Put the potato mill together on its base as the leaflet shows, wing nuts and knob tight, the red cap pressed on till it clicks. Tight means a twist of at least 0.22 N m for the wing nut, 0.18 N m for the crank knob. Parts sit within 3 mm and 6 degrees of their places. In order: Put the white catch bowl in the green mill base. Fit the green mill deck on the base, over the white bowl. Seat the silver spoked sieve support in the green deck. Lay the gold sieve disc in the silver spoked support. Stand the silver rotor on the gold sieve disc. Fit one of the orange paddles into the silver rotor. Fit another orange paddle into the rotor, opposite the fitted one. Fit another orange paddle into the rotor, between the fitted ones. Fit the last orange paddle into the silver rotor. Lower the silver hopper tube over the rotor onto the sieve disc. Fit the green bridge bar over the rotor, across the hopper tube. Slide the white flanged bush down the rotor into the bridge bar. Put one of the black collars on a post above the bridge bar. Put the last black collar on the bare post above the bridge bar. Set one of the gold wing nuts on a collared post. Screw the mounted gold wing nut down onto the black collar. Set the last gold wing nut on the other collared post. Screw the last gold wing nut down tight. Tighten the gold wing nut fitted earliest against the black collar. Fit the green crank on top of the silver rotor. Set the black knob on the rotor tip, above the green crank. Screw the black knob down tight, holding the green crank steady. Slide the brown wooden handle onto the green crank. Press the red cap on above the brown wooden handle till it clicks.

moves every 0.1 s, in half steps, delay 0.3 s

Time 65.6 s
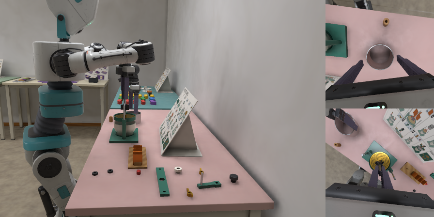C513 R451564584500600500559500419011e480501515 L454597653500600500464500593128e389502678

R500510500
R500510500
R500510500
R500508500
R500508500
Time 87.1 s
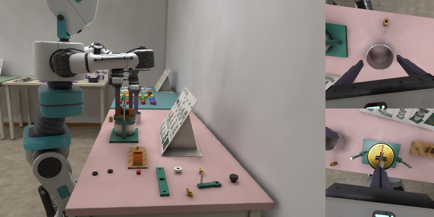C513 R441579583500600500511500401003e481508519 L454597653500600500464500593128e389502678

R502510499
R500508500
hold
hold
hold
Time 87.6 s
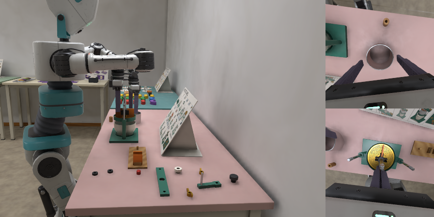C513 R442581583500600500511500401003e481510519 L454597653500600500464500593128e389502678

R500502500500500500515
R500500500
hold
hold
hold
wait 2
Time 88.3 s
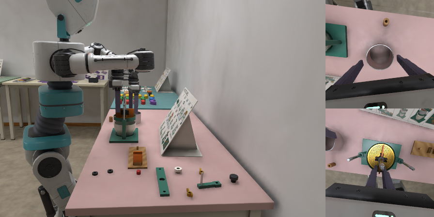C513 R442582583500600500511500401018e481510519 L454597653500600500464500593128e389502678

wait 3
R500488500e498486501
R500464500
R501442486
R505430463
R511432435
R518442409
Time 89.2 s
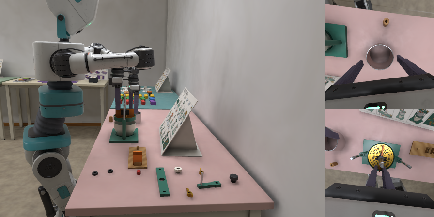C513 R442578583500600500511500401018e481507519 L454597653500600500464500593128e389502678

R527460393500500500503
R538484387
R548506389
R551524392
R553538395496502502500
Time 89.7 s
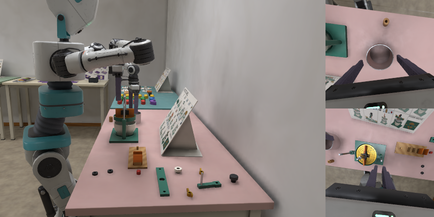C513 R446562564501600501511501401018e481500496 L454597653500600500464500593128e389502678

R555548399
R554554401
R552560402
R552564405
R549566409
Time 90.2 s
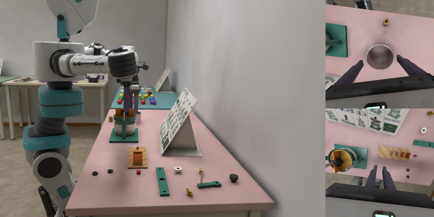C513 R462570532499600501510501401021e468510460 L454597653500600500464500593128e389502678

R544570416
R539572428
R528564447
R517550468
R508534485
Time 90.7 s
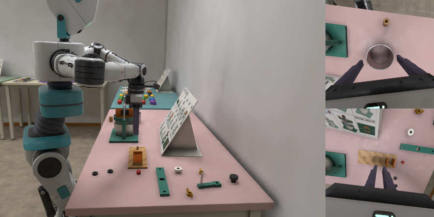C513 R475589507499600500510500401021e447515439 L454597653500600500464500593128e389502678

R503522494
R503512496
R502506499
R500504500
hold
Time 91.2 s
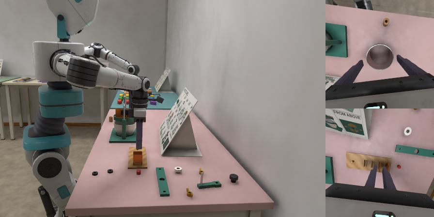C513 R478599501500600500510500401021e442516437 L454597653500600500464500593128e389502678

hold
hold
R500518500
R500536500
R500536500
R501524502500500500479
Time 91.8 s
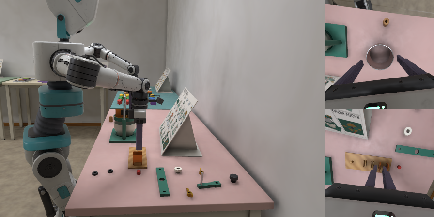C513 R479600500500600500510500401021e442516437 L454597653500600500464500593128e389502678

R501514502
R500506500
hold
hold
hold
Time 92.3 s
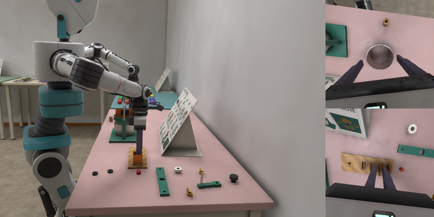C513 R479608501500600500510500401012e445517438 L454597653500600500464500593128e389502678

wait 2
R500496500
R500480500
R499462503
R498448513500498500500
R495440530500492500500
R491438561500480500500
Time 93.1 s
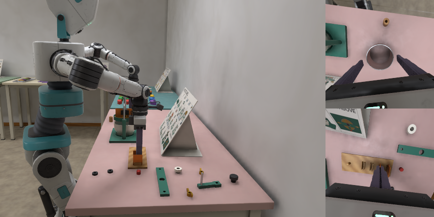C513 R479606501500600500510500401003e444517437 L454597653500600500464500593128e389502678

R486440589500470500500e570496547 Le500502500
R483442604500462500500
R483444609500456500500
R479448610501452502500
R480448612501450502500
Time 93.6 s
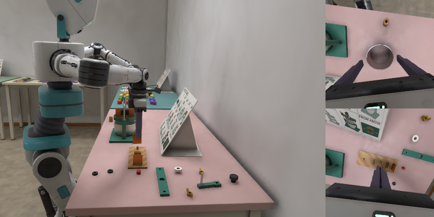C513 R476590513500600500524500403003e452516443 L454597653500600500464500593128e389502678

R480450612501448502500
R479452615502448499500e556474615
R477458616502448499500e545474619
R478464618503448501500e532478621
R477472619501450502500e521480625
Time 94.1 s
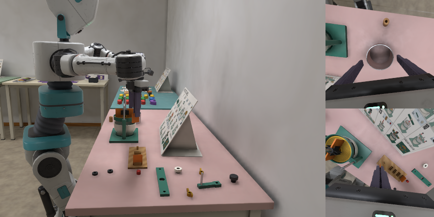C513 R471575544500600499565500424003e474512469 L454597653500600500464500593128e389502678

R475476620502450499500
R468480619502448499500
R460484609503446501500
R452492577503446501500
R449500540504450500500
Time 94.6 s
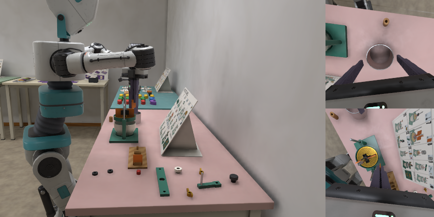C513 R464565577500600499594500465003e482505505 L454597653500600500464500593128e389502678

R458514511504468500500
R473526496500488500500
R487526493500496500500
R496518497
R499512498
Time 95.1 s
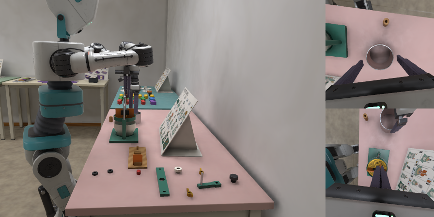C513 R451564594500600500600500509003e479505524 L454597653500600500464500593128e389502678

hold
R500502500
hold
hold
hold
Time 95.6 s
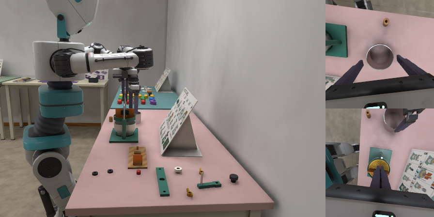C513 R450569593500600500599500511003e479507524 L454597653500600500464500593128e389502678

hold
R500502500
R500506500
R501510502498500501500
R501512502
R500512500
R499510498
R499510498
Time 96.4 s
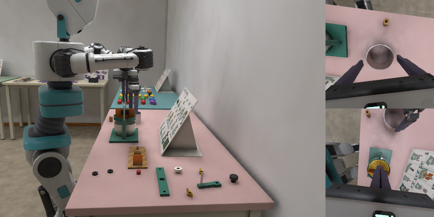C513 R450570594500600499599500511003e479508525 L454597653500600500464500593128e389502678

R500510500
R500510500
R500512500
R500512500
R501510502
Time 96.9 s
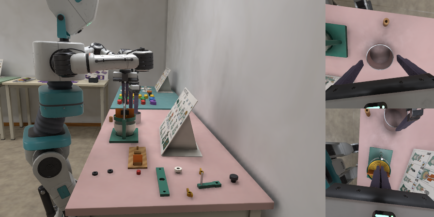C513 R450573593500600499599500511003e479509525 L454597653500600500464500593128e389502678

R501510502
R500510500
R499510498
R500510500
R500512500
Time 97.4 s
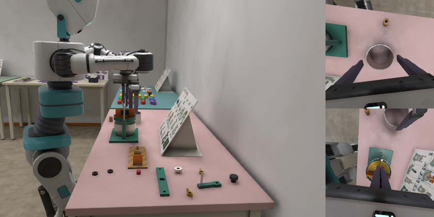C513 R450576594500600500599500511003e480511525 L454597653500600500464500593128e389502678

R500512500
R500510500
R500510500
R499510498
R499510498
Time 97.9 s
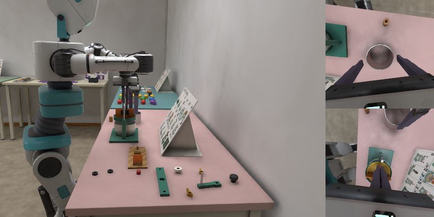C513 R450579594500600499599500511003e480513525 L454597653500600500464500593128e389502678

R502508499
hold
hold
R500502500500500500515
hold
R500500500
